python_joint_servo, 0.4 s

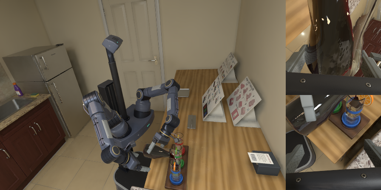R joints 28 20 -9 89 28 73 -117, 451 -365 231, 24 61 -76, 93 -36 0, 110. L joints -14 68 39 70 -10 50 27, 446 -244 188, -26 -67 -69, -13 -69 72, 87. Torso joints 569. Base. Camera 908 -803 991, -57 67 -48, 80 59 -13
right.servo_j([0.492, 0.354, -0.165, 1.549, 0.484, 1.277, -2.042])
right.gripper.move(0.110)
left.servo_j([-0.240, 1.182, 0.683, 1.214, -0.168, 0.870, 0.466])
left.gripper.move(0.087)
torso.move(0.569)
base.move(0.000, 0.000, 0.000)

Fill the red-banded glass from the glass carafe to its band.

left.servo_j([-0.242, 1.181, 0.685, 1.207, -0.163, 0.880, 0.470])
left.gripper.move(0.077)
